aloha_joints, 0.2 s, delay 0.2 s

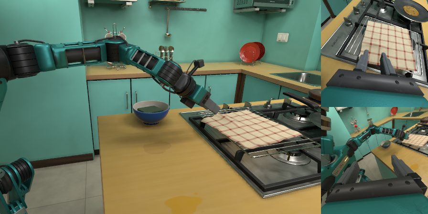R joints 74 32 -26 96 -50 89 -26, 379 -75 1280, -29 90 -32, 96 28 -8, 94. L joints 100 64 -108 89 -139 75 90, 571 525 1018, 47 64 -61, 81 -59 1, 36. Torso joints 198. Camera 742 -168 1272, -44 83 -35, 88 47 2
[1.747, 1.117, -1.879, 1.546, -2.421, 1.305, 1.564, 0.38, 1.287, 0.559, -0.462, 1.670, -0.874, 1.554, -0.451, 1.00, 0.198]

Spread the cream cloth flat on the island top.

[1.659, 1.083, -1.889, 1.423, -2.447, 1.181, 1.578, 0.38, 1.287, 0.559, -0.461, 1.671, -0.873, 1.554, -0.450, 1.00, 0.198]
